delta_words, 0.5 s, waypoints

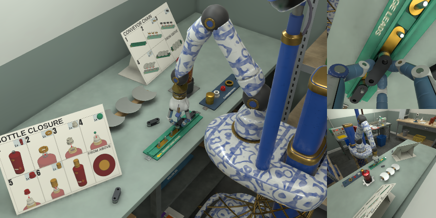R 70 1210 1366, 1 100 -1, -81 1 59, 20, tips 0 -20 146, 14 10 145, -14 9 145. Base. Camera 1253, 0 64 77, 100 0 0

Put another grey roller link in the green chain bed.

R down 10 close 14t500506498i497494497m502496499 B500500500
